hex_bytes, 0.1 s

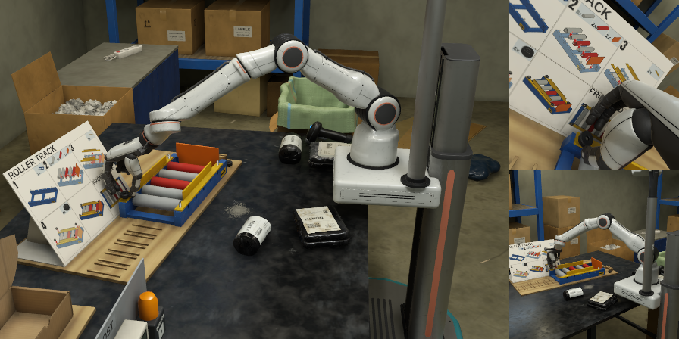R -416 881 1748, -9 100 4, -92 -10 38, 39, tips 17 34 176, 33 94 178, 9 95 178, -14 57 94, -31 55 84. Base. Camera 977, 0 42 91, 100 0 0

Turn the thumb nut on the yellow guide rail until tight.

8767BB806800800800BC980080080080480D806800800800800800800800800800800800800
